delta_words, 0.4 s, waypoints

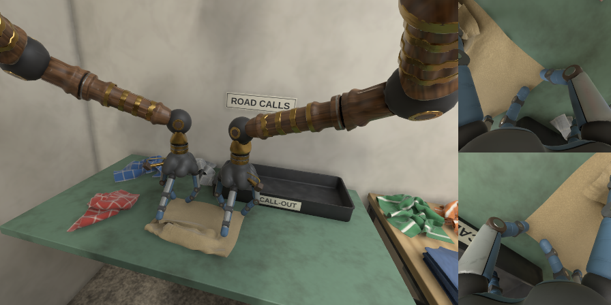R 49 466 662, 0 100 0, -97 0 26, 37, tips 0 -28 179, 146 0 158, 0 28 179, -146 0 158. L -152 466 722, 0 100 0, -97 0 25, 37, tips 0 28 179, 146 0 158, 0 -28 179, -146 0 157. Base. Camera 485, 2 36 93, 100 -6 0

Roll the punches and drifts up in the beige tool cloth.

R left 1 down 2 tipaway 0 close 8t500505498i497500503m500493497r503500502 L right 1 down 2 close 7t500496498i496500503m500506497r505500504 B500500500
